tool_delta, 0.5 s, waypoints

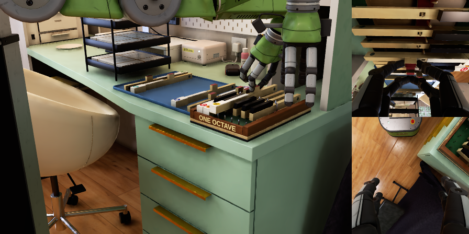R 232 231 765, 0 100 0, 19 0 98, 126, tips 18 -74 147, 18 74 147, -18 74 147, -18 -74 147. L 211 319 1124, -31 89 34, -74 0 -67, 19, tips 19 18 146, 18 -18 146, -18 -5 142, -18 5 142. Base. Camera 407, -1 35 94, 100 3 0

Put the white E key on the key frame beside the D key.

R500500500500500500500 L506501511500500500485t500476489i499533483m500518490r500481489 B500500500
